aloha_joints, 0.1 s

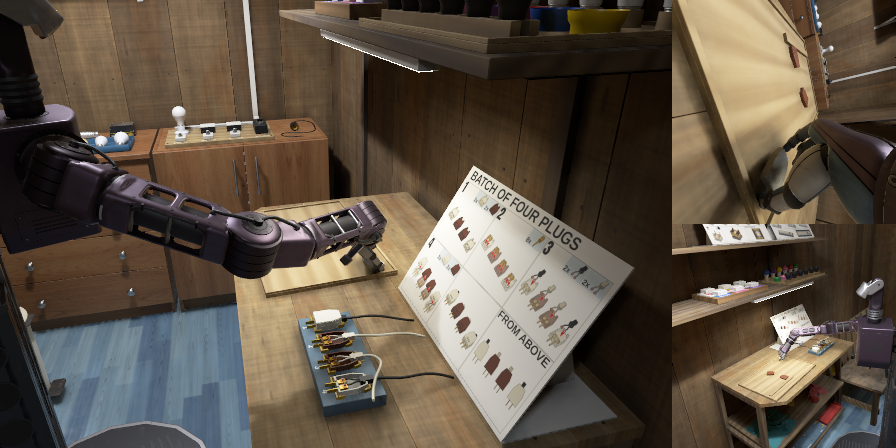R joints 61 41 -64 58 104 -50 -98, 639 -220 21, 50 -4 -86, 7 100 0, 38, tips 12 4 105, 12 74 106, 6 36 62, -8 34 55, -18 32 50. Torso joints 622. Base. Camera 19 -1019 587, 50 76 -42, 83 -56 -2
[1.064, 0.709, -1.116, 1.008, 1.824, -0.878, -1.713, 0.47, 0.012, 0.004, 0.105, 0.012, 0.074, 0.106, 0.006, 0.036, 0.062, -0.008, 0.034, 0.055, -0.018, 0.032, 0.050, 0.622, 0.000, 0.000, 0.000]

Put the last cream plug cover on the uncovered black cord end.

[1.064, 0.710, -1.117, 1.009, 1.823, -0.878, -1.712, 0.40, 0.012, 0.008, 0.105, 0.012, 0.070, 0.106, 0.006, 0.036, 0.062, -0.008, 0.034, 0.055, -0.017, 0.032, 0.050, 0.622, 0.000, 0.000, 0.000]
